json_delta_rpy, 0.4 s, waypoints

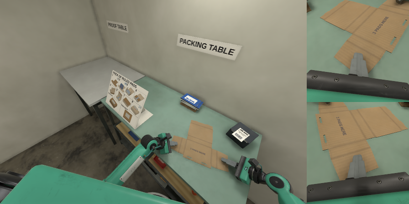R 431 -336 917, 51 64 -58, 85 -46 25, 0. L 474 -56 917, 41 -71 -57, -91 -32 -26, 0. Base. Camera 132 15 1592, 71 15 -69, 21 -98 0

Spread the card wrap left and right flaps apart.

{"right": {"position": {"x": -6.0, "y": 4.5, "z": 3.9}, "rotation": {"roll": 0.1, "pitch": 0.1, "yaw": 2.1}}, "left": {"position": {"x": -16.6, "y": 5.0, "z": -0.1}, "rotation": {"roll": 0.4, "pitch": 0.6, "yaw": 0.0}}, "base": {"forward": 0.3, "left": 0.3, "turn_left": 0.0}}
